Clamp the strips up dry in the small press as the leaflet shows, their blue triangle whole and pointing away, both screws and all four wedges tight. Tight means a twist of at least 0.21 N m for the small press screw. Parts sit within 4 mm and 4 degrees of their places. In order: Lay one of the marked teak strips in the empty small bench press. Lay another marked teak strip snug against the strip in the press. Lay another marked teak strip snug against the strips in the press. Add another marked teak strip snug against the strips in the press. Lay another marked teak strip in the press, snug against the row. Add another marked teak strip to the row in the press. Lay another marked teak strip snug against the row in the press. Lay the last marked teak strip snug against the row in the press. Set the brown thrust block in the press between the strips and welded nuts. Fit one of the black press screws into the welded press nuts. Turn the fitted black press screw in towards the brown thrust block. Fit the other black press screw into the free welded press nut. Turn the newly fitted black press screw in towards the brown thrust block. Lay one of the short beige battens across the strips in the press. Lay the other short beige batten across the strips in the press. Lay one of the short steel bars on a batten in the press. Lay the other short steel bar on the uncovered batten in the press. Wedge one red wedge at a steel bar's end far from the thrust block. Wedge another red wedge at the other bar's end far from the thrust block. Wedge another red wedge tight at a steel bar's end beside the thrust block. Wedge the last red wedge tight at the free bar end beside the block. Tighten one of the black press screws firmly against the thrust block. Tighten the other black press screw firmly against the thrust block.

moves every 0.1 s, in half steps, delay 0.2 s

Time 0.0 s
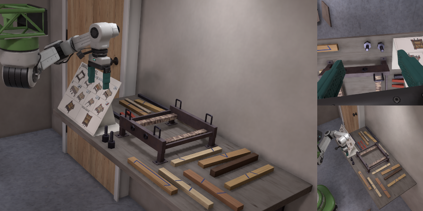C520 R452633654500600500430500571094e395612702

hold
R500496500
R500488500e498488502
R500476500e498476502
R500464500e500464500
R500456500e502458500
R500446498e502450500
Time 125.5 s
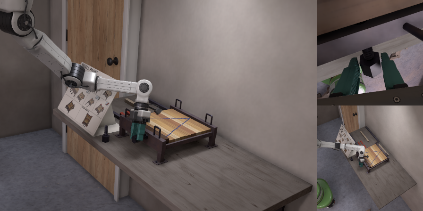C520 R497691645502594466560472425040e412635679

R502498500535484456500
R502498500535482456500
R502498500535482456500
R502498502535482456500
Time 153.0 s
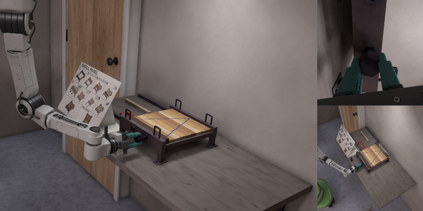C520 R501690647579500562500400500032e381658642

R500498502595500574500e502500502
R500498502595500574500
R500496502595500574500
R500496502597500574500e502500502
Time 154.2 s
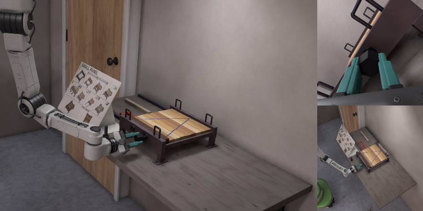C520 R501690648578500562531586460032e382657645

hold
hold
hold
R500500500500500500500
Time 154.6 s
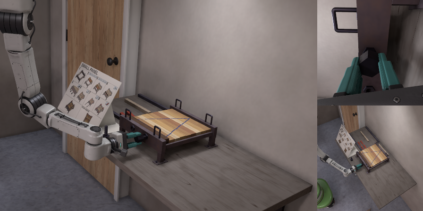C520 R501690648578500562512598485032e382657645

hold
hold
hold
R500500500500500500511
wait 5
R500498498487500489500
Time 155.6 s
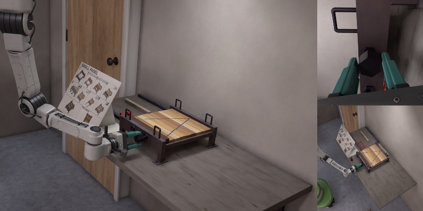C520 R501690648578500562512598485043e383657646

R500498498454500463500
R500498498426500439500
R500498500412500430500e496502494
R500498500410500428500
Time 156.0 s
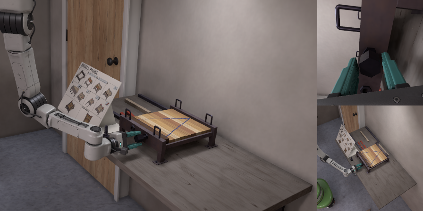C520 R501690648578500562528589465043e383658645

R500498500408500428500
R500500500408500428500e496500494
R500500500408500428500
R498500500409500426500
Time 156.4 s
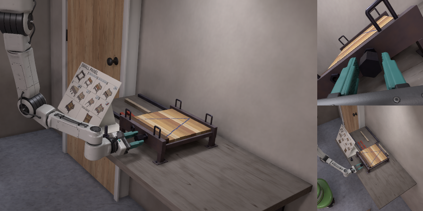C520 R501689648578500562560527425043e382658644

R500500498409500426500e496502494
R500500500410500428500
R500500500408500428500e496502494
R500498500408500428500
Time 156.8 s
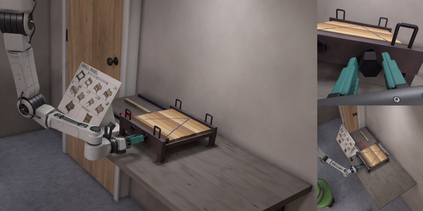C520 R501690648578500562552447434043e381658643

R500498500408500428500
R500498500408500428500e498500496
R500500500408500428500
R500500500409500426500
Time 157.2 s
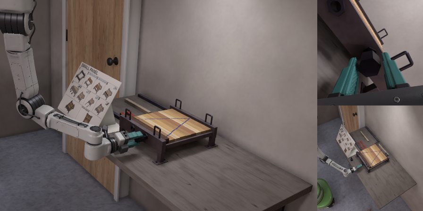C520 R501689648578500562517404479043e381658643

R500500500410500428500e498500496
R500500500408500428500
R498500500408500428500
R498500500420500437460e498502496
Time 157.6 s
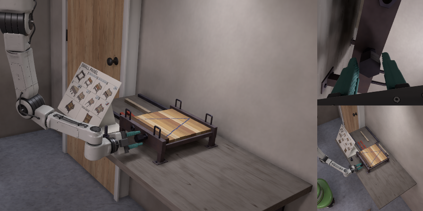C520 R501690648579500562462421548043e381658642

R500498500452500463460
R500498500483500487460
hold
R500500500500500500463
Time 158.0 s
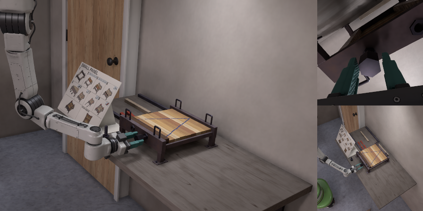C520 R501689648578500562441468574042e380658642

hold
hold
hold
R500500500536500528500
R500500500573500557500
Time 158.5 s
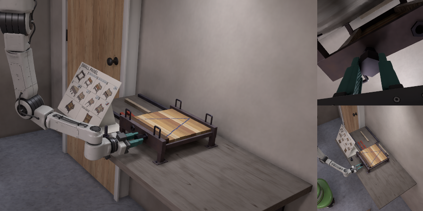C520 R501689648579500562441468575032e380658642

R500500502590500570500e502500500
R500500502592500572500
R500500502594500572500
R500498502594500572500e500500502
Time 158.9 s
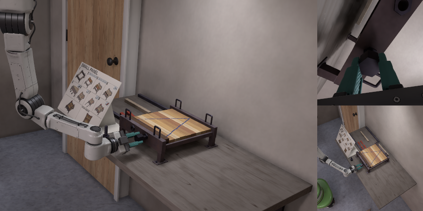C520 R501690648579500562464419546032e381658642

R500498502592500572500
R500498502592500572500
R500498502592500572500e502500504
R500498502592500572500
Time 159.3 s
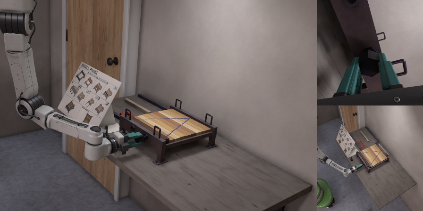C520 R501690648579500562520405475032e381658642

R500498502592500572500
R500496502592500572500e500498504
R500496502592500572500
R500496502594500572500
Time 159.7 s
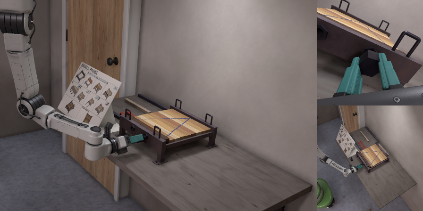C520 R501690648578500562557460428032e382658643

R500500500491500491500e500500498
hold
R500502500466500474500
hold
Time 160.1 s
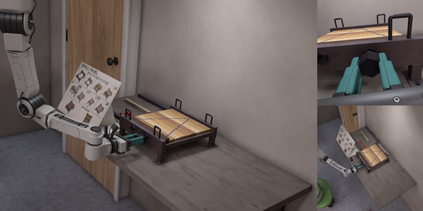C520 R501690648578500562560476424032e382658643

hold
R500502500498500500510
hold
hold
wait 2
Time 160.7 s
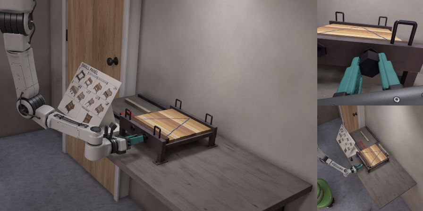C520 R501690648578500562560472425035e382658643

hold
R498498498
R485496487
R469490476
R469472478
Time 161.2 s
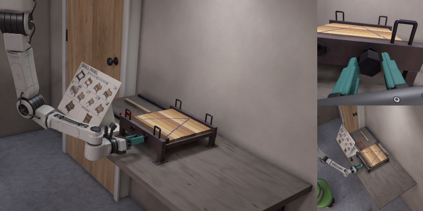C520 R500690647578500562560472425042e381658644

R481450487
R492440493
R498444498e493496518
R500464500e493498508
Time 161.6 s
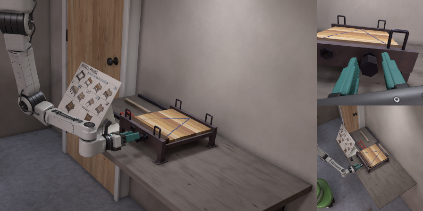C520 R496683644578500562560472425042e380657650

Re496500504
hold
hold
hold
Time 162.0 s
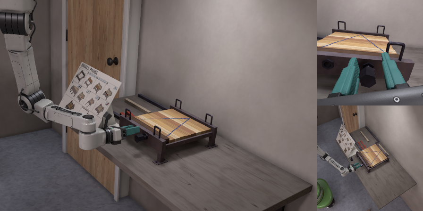C520 R496677644578500562560472425042e379656653

hold
hold
R502500500
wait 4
R498498502 B500499500
R498498506 B499498500
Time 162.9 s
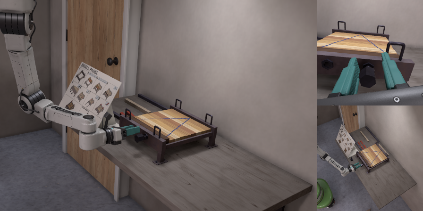C520 R496677644578500562560472425042e380656653

R497500508 B499496500
R495500510 B499495500
R495500512 B498494500
R495498516 B498493500
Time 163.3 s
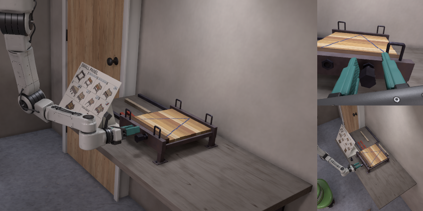C520 R496677644578500562560472425042e380656653

R493498516 B497492500
R493500520 B497491500
R491500519 B497490500
R492500524 B497489499
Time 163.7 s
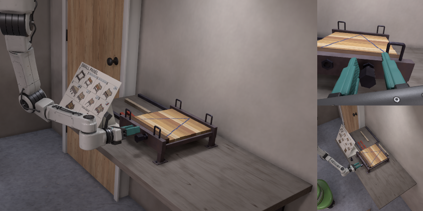C520 R496677644578500562560472425042e380655653

R490500525 B496488499
R488498525 B496487500
R488498527e487492521 B496486500
R490500529 B496486500
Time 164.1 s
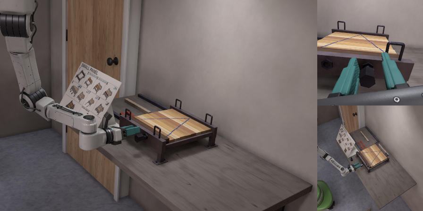C520 R496677644579500562560472425042e381654653

R488500531 B496486500
R488500531 B495485500
R488500531 B495484499
R488498529 B495484499
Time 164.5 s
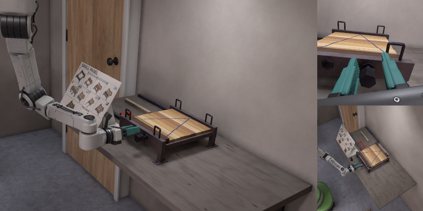C520 R496677644579500562560472425042e381652653

R488500533 B495484500
R486500535 B495484500
R486498533 B495484500
R488498531e483490519 B495484500
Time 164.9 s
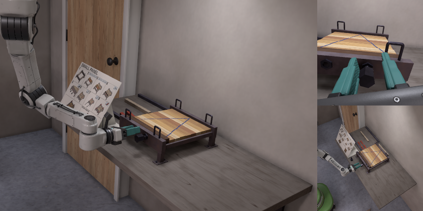C520 R496677644579500562559472425042e382649651

R488500531 B495484500
R488500531 B496485499
R488500531 B496485499
R488500531 B496486500
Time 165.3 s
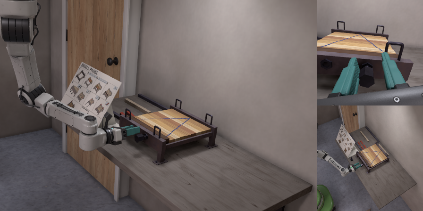C520 R496677643579500562559472425042e381647649

R488498529 B495486500
R488498527 B496487500
R491500523 B496487500
R491500523 B496488500
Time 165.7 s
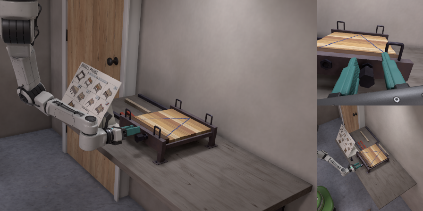C520 R496677644579500562559472424042e381643647

R491500521 B497489499
R491500521 B497491499
R495500518 B497492500
R493498516 B498492500
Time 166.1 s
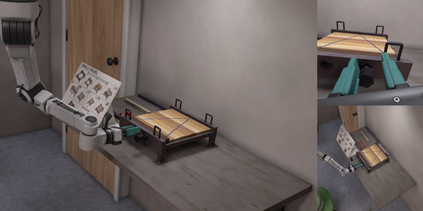C520 R497677643579500562559472424042e381641644

R495498514 B498493500
R495500510 B499494500
R496498508 B499496500
R500500506 B499497500
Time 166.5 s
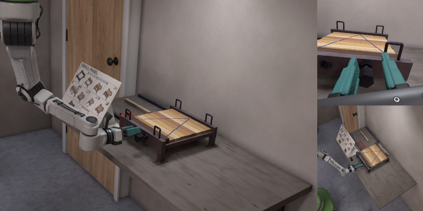C520 R497677643579500562559472424042e382640643

hold
R498500502
hold
hold
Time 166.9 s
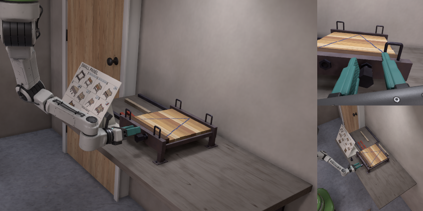C520 R497677643579500562559472424042e382639643

hold
R477504513494492508503
R450508525485484517500
R428522536478474527500
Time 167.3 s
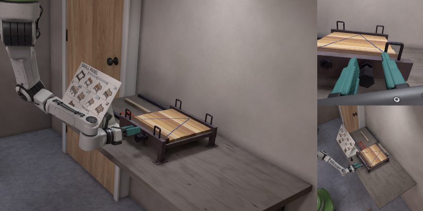C520 R495677644577503563561472426042e380639643

R413538543474464533500
R409548545474458535500
R409550543478454535500e478516471
R414552537482450535500e492530457
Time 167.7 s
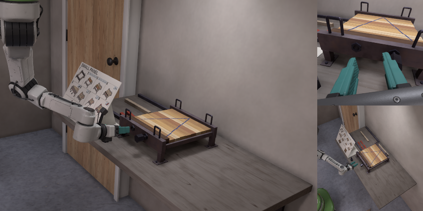C520 R478684653558529576582476447045e372637643

R420550533488448533500e507536452
R434540528492450530500
R451528519497456524500
R473516508499472514500
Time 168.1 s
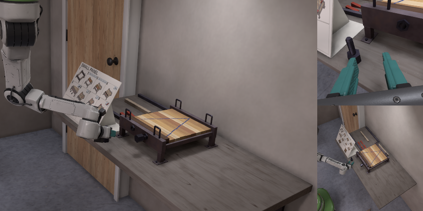C520 R462694660520546587598494481045e372643635

hold
R498500500
hold
hold
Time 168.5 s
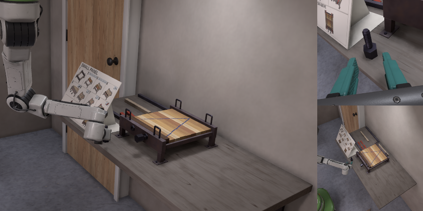C520 R458696661506547588600500493045e375646631

R501516518500502500500
R502530536500504500500
R501536546500506500500
R503532544
R504528540e502500500
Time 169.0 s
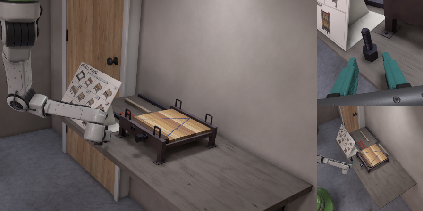C520 R459700666508547588600500492045e375646632

R504524536e504502496
R502520534e504502500
R502518530e506500502
R501510518
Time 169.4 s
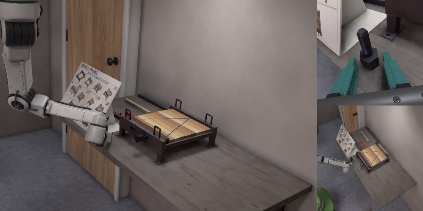C520 R459706674509547588600500490045e376645633

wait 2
R500500498500500500460
R500500500500500500460
R500500500500500500460
hold
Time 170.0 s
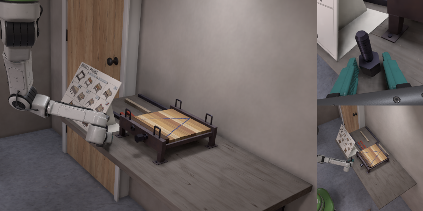C520 R460708677509547588600500490045e377645633

R500500500500500500465
hold
R500496500
R500480498
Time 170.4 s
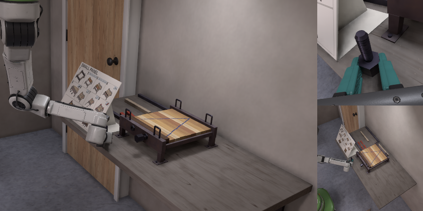C520 R460708678509547588600500490032e377645633

R500458500
R500438500
R500426502e483486515
R500434500
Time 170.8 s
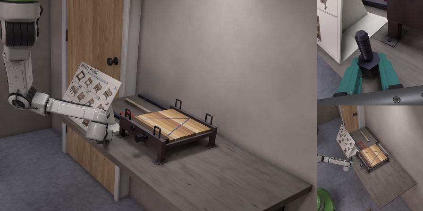C520 R460700677509547588600500490031e375643636

R500452500
R500474500
hold
hold
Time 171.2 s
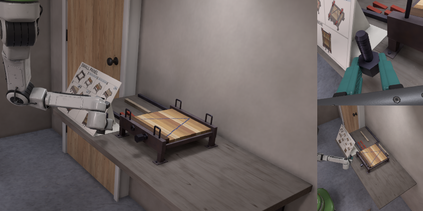C520 R460690677509547588600500490031e373642638

hold
R512478493
R523456483500500502500
R527446480489502513500
R521450483477504525500e532502506
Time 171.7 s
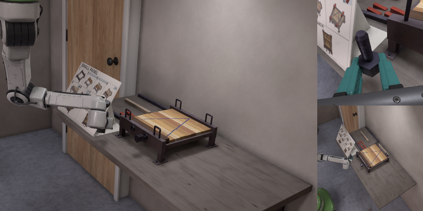C520 R461687677509547588600500490031e374642638

R515458485466506534500
R509468482460506540500
R507474484455508543500
R505478484454510541500
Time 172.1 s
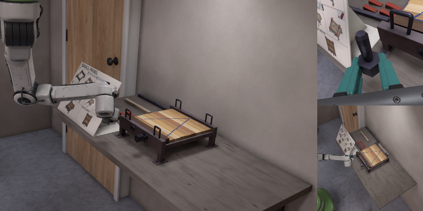C520 R465678673500564577598517486031e383641640

R503482486460510532500e549454559
R503486490469508524500e541416591
R500486494475506521500e537410586
R500486492471508522500e538424564
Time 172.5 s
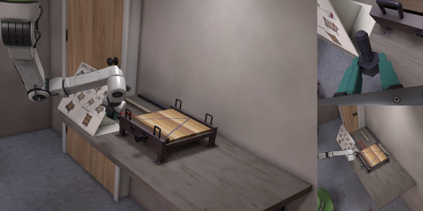C520 R466674670486581557590534473031e391637647

R501486488460510528500e543434549
R503482486452512531500e552434541
R505482484448514533500e552440531
R505484482446514531500e553446523
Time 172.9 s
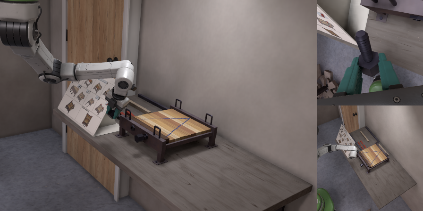C520 R466672668474589538581541458031e400621661

R505488482444514529500e553452515
R507494482448512525500e554460507
R511504483461508520500e550474499
R515524483475506513500e546480495
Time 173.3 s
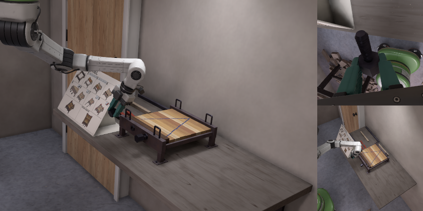C520 R468668663454589503564535432031e414607666

R519554485488504505500e547484491
R521574489e545492487
R518576497e539508480
R516564503e531516478
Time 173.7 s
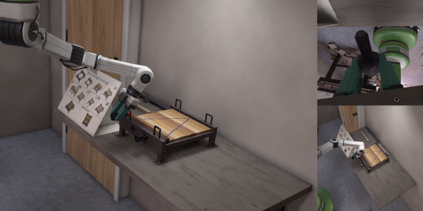C520 R471676660447584490559528424031e424605664

R516550509
R514536509
R508518504
R502504502
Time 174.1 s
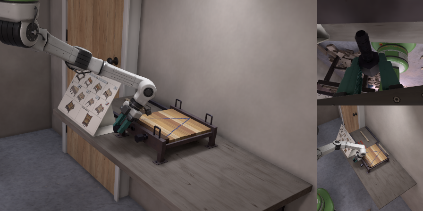C520 R475689661447584490559529425031e431608660

hold
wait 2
R502496502
R506496504
R510496505
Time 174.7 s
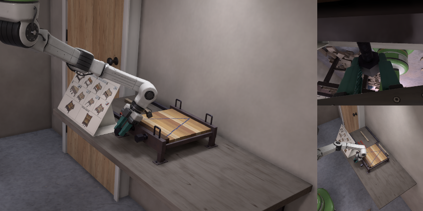C520 R476691661447585491559528425031e431608659

R510498505
R508498506
R508498506
R510498507
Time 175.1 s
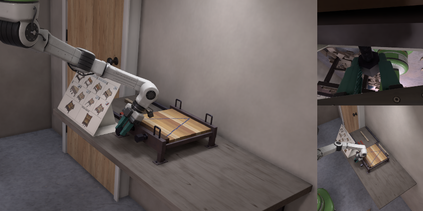C520 R477691663447584491559529425031e433608658

R510498507
R510498507
R508498506
R508498506
